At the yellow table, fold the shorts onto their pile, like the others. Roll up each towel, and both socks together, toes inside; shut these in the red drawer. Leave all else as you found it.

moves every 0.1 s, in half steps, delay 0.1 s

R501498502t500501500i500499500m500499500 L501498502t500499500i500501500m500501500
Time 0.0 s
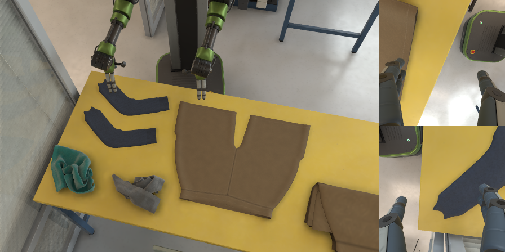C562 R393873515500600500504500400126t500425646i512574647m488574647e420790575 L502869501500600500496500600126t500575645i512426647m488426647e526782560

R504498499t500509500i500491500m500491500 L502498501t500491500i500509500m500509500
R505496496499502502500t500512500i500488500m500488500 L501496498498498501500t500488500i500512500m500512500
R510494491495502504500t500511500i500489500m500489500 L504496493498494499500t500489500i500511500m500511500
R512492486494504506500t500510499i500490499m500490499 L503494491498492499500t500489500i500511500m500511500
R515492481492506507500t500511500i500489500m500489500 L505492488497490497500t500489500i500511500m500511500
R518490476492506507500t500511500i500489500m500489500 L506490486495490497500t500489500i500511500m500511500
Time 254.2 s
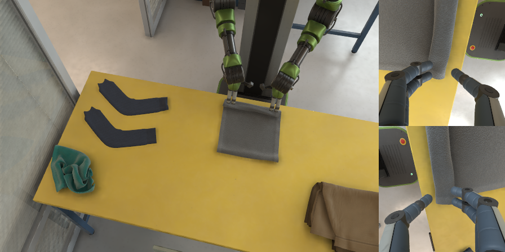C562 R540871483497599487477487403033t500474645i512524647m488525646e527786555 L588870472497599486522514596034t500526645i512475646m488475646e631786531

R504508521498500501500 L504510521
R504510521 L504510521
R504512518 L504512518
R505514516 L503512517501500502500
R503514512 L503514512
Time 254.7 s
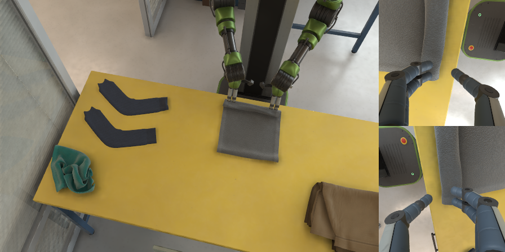C562 R540872486496599486477486404033t500474645i512524647m488525646e527787558 L589872475497599486522514596034t500526645i512475646m488475646e633787533

R504514510 L501514509
R501516506 L501516506
R502516503 L502516503
R500518500 L500518500
R500518496 L500518496
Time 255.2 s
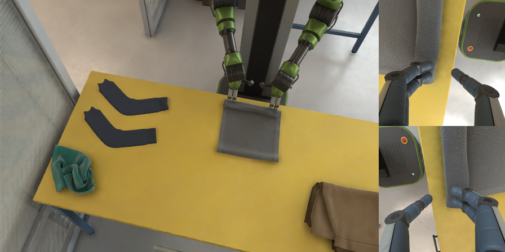C562 R541876488496599486478486404033t500474645i512524647m488525646e527787558 L589876477497599487522514597034t500526645i512475646m488475646e633787533

R497516492 L497516492
R496510490 L498510489
R497506488 L497506488
R497502483 L497502483
R494498480 L494500480
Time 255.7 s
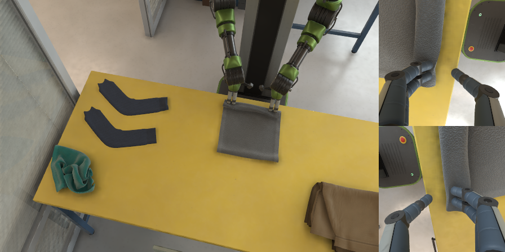C562 R540879486497599486478486404033t500474645i512524647m488525646e527786555 L589879475497599487522514597033t500526645i512476646m488475646e631786531

R493498478 L494498475
R493498478 L492498476
R495500477 L493500478
R496500482 L497500483
R497500488 L498500489
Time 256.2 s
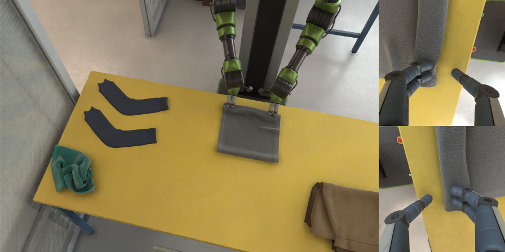C562 R539879481497599486478486404033t500474645i512524647m488525646e528786550 L587879470497599487522514597033t500526645i512476646m488476646e628786527

R499500494 L499502494
R501502497 Li500500501
R501502502 L500502500
R501502502 L501502502
hold
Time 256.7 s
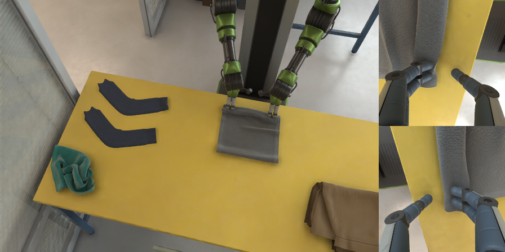C562 R539879479497599486478486404033t500474645i512524647m488525646e528786548 L587879468497599487522514597033t500526645i512476647m488476646e627786525

hold
Lm500500501
Li500499500
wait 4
R501502502i500501500 Lm500499500
hold
hold
Li500499500
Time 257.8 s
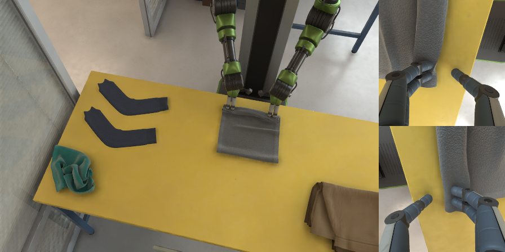C562 R539880480497599486478486404034t500474645i512525647m488525646e528786548 L587879468497599487522514597034t500526645i512475646m488475647e628786525

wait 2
R498494501 L501494502
R498488501 L501488502
R498484501 L501484502m500500499
R500482500 L500482500
R500484500 L499486498i500501500
R500488496 L499490494
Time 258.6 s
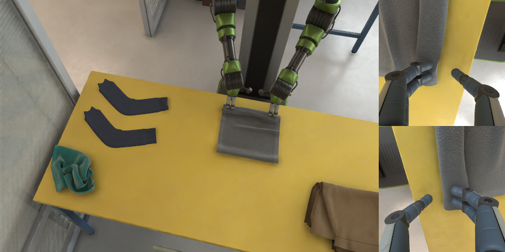C562 R539877479497599486478486404034t500474645i512525647m488525646e528786549 L587877468497599487522514597034t500526645i512475647m488476646e628786526

R498494489 L497494488
R497496483 L497496483
R497500483 L495498484
R497502488 L498502489
R499508494 L499508494
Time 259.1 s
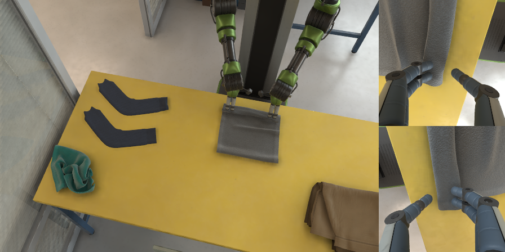C562 R538877476497599486478486404034t500474645i512525647m488525646e528786546 L587876465497599487522514597033t500526645i512476646m488475646e627786524

R498512497 L501514497
R499516498 L499516498
R500516500 L500516500
R501512502 L500512500
hold
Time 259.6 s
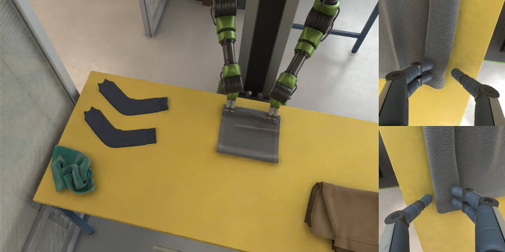C562 R538879476496599486478486404034t500474645i512525647m488525646e528785544 L586879464497599487522514597033t500526645i512476646m488476646e626785522

Ri500499500 Li500499500m500500501
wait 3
Rm500499501
hold
hold
L499498503i500500501
hold
L499500503m500499501
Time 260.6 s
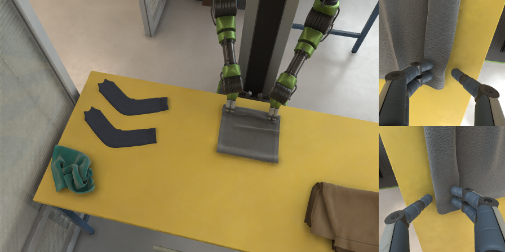C562 R538880476496599486478486404033t500474645i512525647m488524647e528785544 L586879464497599486522514597033t500526645i512475647m488476647e626785522

hold
Rm500499499 Lm500499500
L501500502
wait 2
R501500506 L503500508
R503500512 L503500512
R505500523m500501500 L507502522i500500499
R506500529 L508502528
R508500535 L510500534m500501500
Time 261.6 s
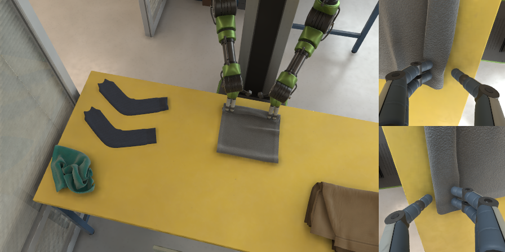C562 R539880478496599486478486404033t500474645i512525647m488525646e528786546 L587879466497599487522514597034t500526645i512475647m488475647e626785523

R509500537 L509500537499502498500i500501500
R509500537i500499500 L510502539
R510500534m500499500 L509502537
R509500532499500498500m500499501 L509502532498500501500
R507500531 L506502529m500501500
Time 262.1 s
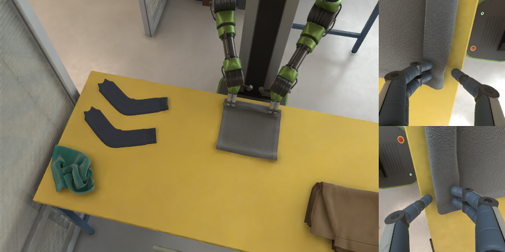C562 R540880485497599486478485404034t500474645i512525647m488525646e527786554 L589880474497599486523515596034t500526645i512475646m488475647e631786530

R507500526 L507502526498500501500i500502500
R506502525497500499500 L506502525498500501500
R506504520494500501500m500498500 L507504522494500501500
R504504518488500503500 L504506518488500503500
R503506517480500506500 L503508517479500504500m500502500
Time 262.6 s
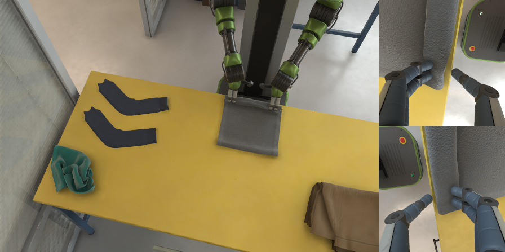C562 R541880489497599483478483404033t500474645i512525647m488525647e527787559 L590880478496598483523517596034t500526645i512475646m488475647e633787534

R503508517473500505500i500498500 L503508517471500506500
R503508517468500509500 L506510517468500509500
R505510516465500508500m500499499 L506510517466500510500
R505510516465500508500 L505510516466500510500
R504508514465500508500i500499500 L504510514466500510500
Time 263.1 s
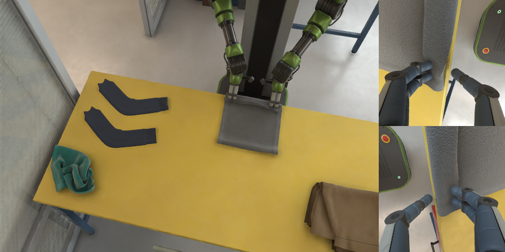C562 R542881492492593464479463410033t500474645i512524647m488524647e524786571 L590881481492592463522538590034t500526645i512475647m488475647e641786543

R502508515465500508500 L502510515466500510500i500502500
R504508514465500508500 L503510517466500510500
R503510517465500508500 L503510517466500510500i500503500m500502499
R504510514465500508500 L505510516466500510500
R504510514466500510500 L504510514466502510500
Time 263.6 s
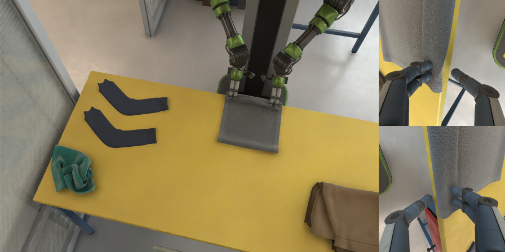C562 R542883495486579440482438424033t500474645i512524647m488525646e517783582 L591883483487578439518562576034t500526645i512475647m488475647e652784550

R504510514466500510500 L504510514466502510500
R503510512467498507500 L503510512466500510500
R503510512467498507500m500498500 L503510512466500510500
R502508511468500506500 L502508511468500509500
R504506510471500506500 L502508511472502508500
